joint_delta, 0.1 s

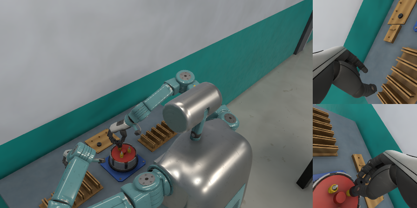R joints 109 17 -104 110 62 -58 67, 463 46 155, 1 0 -100, 79 62 0, 19, tips 15 29 125, 24 62 126, 6 63 125. L joints 84 82 -66 138 61 -78 38, 429 333 203, 7 26 -96, -97 25 0, 21, tips 15 -22 125, 15 -72 126, 6 -43 74. Torso joints 282. Base. Camera -261 653 1142, 50 -61 -62, -72 -69 9

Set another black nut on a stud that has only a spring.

R502487505555483476550485t501505499i499497499m500498499 L500499500500500499500500t500500500i500500500m500500500
